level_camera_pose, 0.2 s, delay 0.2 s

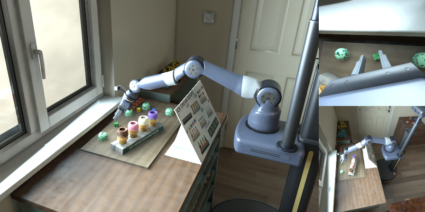R -226 813 1532, -55 84 3, 5 0 100, 41. Base. Camera 900, 1 44 90, 100 -2 0
R443703633445584503505500600041 B500500500

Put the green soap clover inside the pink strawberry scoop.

R443707635443582503505500600041
